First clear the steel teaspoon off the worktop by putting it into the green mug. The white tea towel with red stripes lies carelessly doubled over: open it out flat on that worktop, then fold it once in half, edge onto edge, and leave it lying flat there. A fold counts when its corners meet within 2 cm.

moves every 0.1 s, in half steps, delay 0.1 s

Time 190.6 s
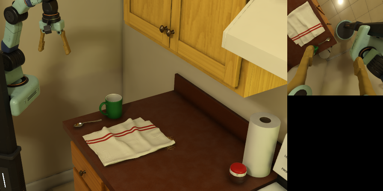C530 R415668625500600500403500525100e376635645

hold
R500504500
R500512500e500512500
R500524500e503526499
R500534500e503538499
R500544500e497540501
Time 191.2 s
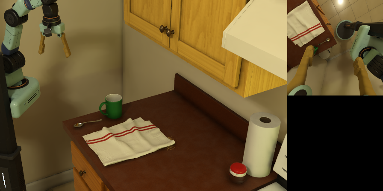C530 R415672625500600500403500525100e376638645

R500554500e492540503
R500550500e495540502
R500542500e500542500
R500542500e500542500
R500540500e500542500
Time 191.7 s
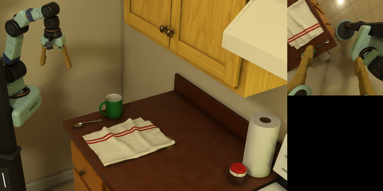C530 R415685625500600500403500525100e375649645

R499540502e500542500
R499542502e500542500
R500542500e500542500
R500540500e500542500
R500540500e503542499
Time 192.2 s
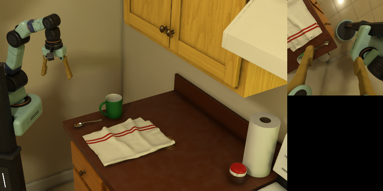C530 R415696625500600500403500525100e375660645

R500542500e501542498
R500544500e500542500
R500542500e500542500
R500540500e500542500
R500536500e504542497
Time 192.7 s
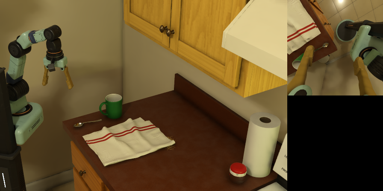C530 R415708625500600500403500525100e375672645

R500526500e509542495
R500514500e506526496
hold
hold
R514520512502510496491
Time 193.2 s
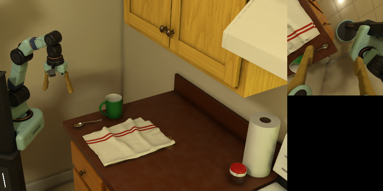C530 R415712625500600500403500525100e376680645

R530540521506524492474
R544558533511538487500
R551568541512546484460
R554572545514552485500
R553570542518554487460
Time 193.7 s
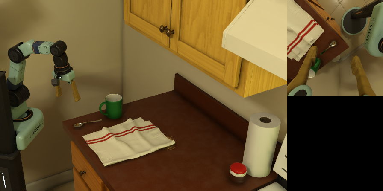C530 R425726633510599506415505553073e373679647

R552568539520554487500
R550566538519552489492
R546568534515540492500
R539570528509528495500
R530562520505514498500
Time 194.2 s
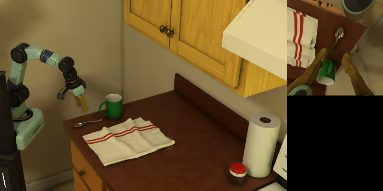C530 R438745643522597514446501584038e376679648

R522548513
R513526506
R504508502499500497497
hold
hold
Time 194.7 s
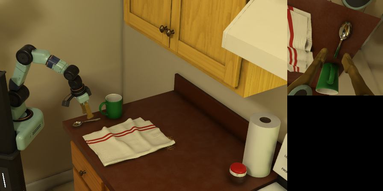C530 R442753646524596514449500586038e381681648

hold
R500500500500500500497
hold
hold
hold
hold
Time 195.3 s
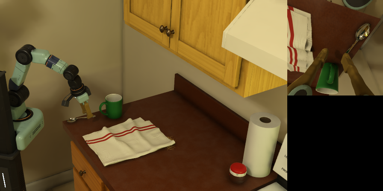C530 R442753646524596514449500586035e380681648

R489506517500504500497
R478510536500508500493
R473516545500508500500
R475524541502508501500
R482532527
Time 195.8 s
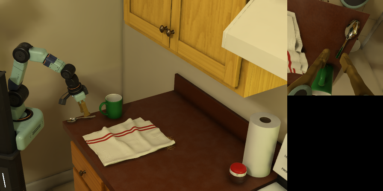C530 R438756653525596513453500588028e377680650

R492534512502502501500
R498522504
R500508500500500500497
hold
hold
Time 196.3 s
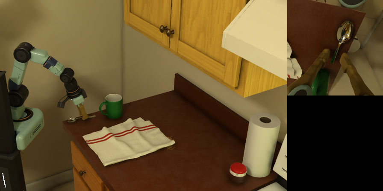C530 R436762655524596513455500589028e377680651

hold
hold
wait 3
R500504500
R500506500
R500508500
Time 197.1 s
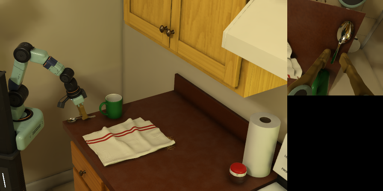C530 R436762655524596513455500589025e377680651

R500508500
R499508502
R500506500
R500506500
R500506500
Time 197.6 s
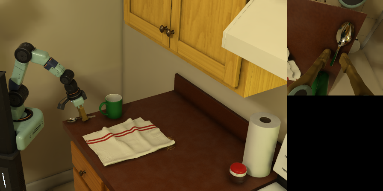C530 R436764655524596513455500589025e378680651

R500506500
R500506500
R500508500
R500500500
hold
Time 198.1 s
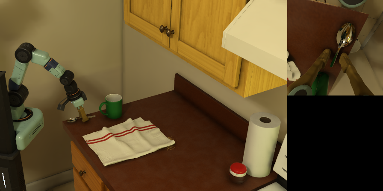C530 R436765655525596513455500589025e379680651

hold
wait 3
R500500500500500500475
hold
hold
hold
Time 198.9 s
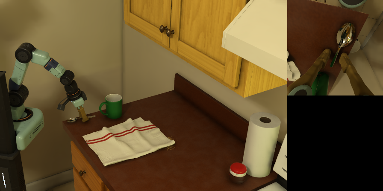C530 R436765655525596513455500589025e379680651

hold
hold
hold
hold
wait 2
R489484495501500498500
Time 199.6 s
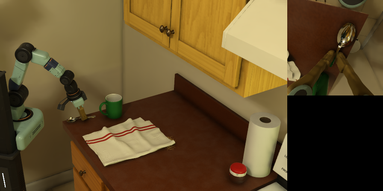C530 R436764655525596513455500589004e379680651

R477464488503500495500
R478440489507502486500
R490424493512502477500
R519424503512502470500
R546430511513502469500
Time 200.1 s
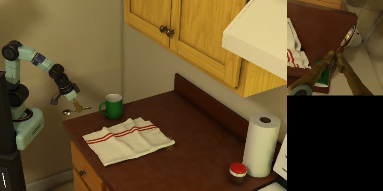C530 R432750653538591518456500590001e366678651

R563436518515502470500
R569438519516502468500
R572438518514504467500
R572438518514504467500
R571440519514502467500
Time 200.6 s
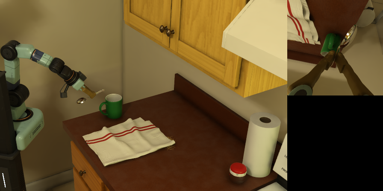C530 R449733658561574527458501591001e364678651

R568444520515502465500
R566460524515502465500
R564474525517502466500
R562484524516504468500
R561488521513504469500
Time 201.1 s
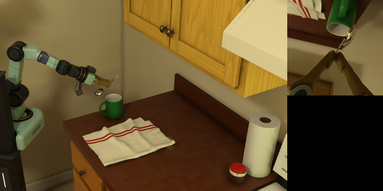C530 R467723664580548535460500592001e371678650

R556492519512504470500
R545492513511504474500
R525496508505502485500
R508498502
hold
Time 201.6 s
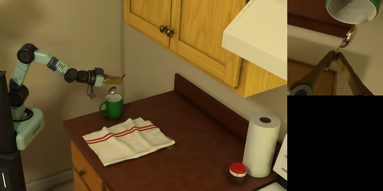C530 R478721668589528537462500592001e381681650

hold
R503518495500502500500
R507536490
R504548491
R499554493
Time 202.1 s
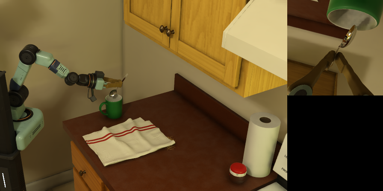C530 R479726667589527536463500593001e383682650

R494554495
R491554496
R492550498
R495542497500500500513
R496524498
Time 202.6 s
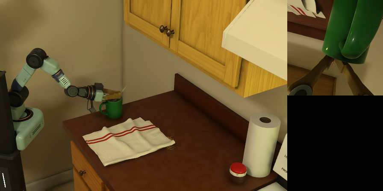C530 R478740666589527536463500593001e390685648

hold
hold
hold
R500500500
hold
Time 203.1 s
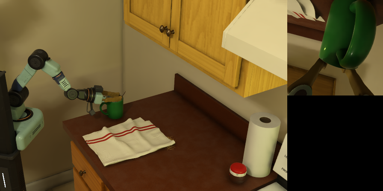C530 R477741665589527536463500593019e392686648

hold
hold
R485484495
R466466488500500500505
R445452480
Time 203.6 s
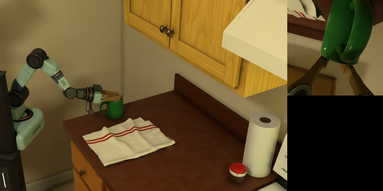C530 R475739665589527536463500593019e391685648

R435448474502500501511
R429450472507502504500
R433456473516504508500
R455476482532508516500
R480498490549512527503
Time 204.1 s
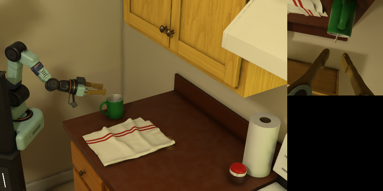C530 R458727658589528536466490593030e370678649

R494510495556514530500
R496512496558516531500
R493510496556516530500
R491508496556518532500
R493508496556520532500
